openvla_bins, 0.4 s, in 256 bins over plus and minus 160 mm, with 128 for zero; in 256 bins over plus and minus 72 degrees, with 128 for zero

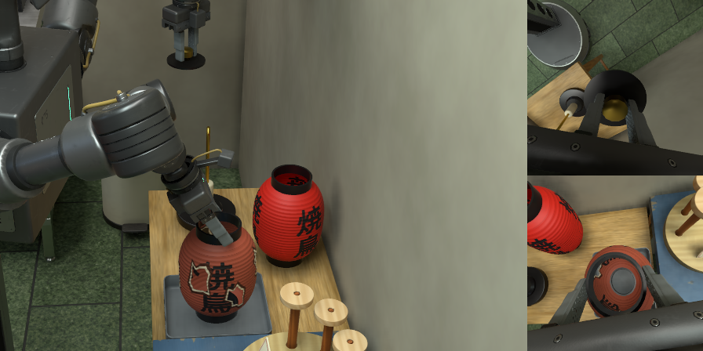R -80 90 1517, 44 67 60, 26 54 -80, 75. L -180 -285 1928, -6 83 55, 64 -39 66, 31. Camera 1137, 6 -83 -55

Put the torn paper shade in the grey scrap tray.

128 135 133 128 128 128 172 128 128 128 128 128 128 2
